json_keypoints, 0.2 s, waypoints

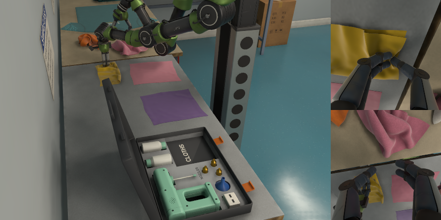R 400 -489 148, -2 0 -100, -100 3 2, 42, tips 0 -30 146, 12 29 146, -12 29 146. L 522 -356 16, 0 5 -100, 8 -100 -5, 0, tips 0 18 143, 12 5 143, -12 4 143. Base. Camera 563 1454 884, -18 -81 -56, -98 22 0
{"right": {"points": [402.7, -488.8, 267.8, 431.4, -490.0, 147.3, 369.3, -487.9, 148.5], "thumb": [0.0, -30.2, 145.7], "index": [11.5, 29.1, 146.5], "middle": [-11.5, 29.1, 146.4]}, "left": {"points": [522.1, -361.3, 135.8, 522.4, -365.7, 15.5, 520.9, -345.8, 16.4], "thumb": [0.0, 18.4, 142.6], "index": [11.5, 4.9, 143.3], "middle": [-11.5, 4.4, 143.4]}, "base": [0.0, 0.0, 0.000]}

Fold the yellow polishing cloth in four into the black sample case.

{"right": {"points": [401.6, -488.1, 268.0, 431.0, -489.8, 147.6, 368.7, -487.6, 148.5], "thumb": [0.0, -30.3, 145.6], "index": [11.5, 29.2, 146.4], "middle": [-11.5, 29.2, 146.4]}, "left": {"points": [521.5, -358.0, 135.6, 522.1, -363.0, 15.3, 520.6, -343.1, 16.1], "thumb": [0.0, 4.5, 137.2], "index": [11.5, 14.4, 137.6], "middle": [-11.5, 15.4, 138.5]}}
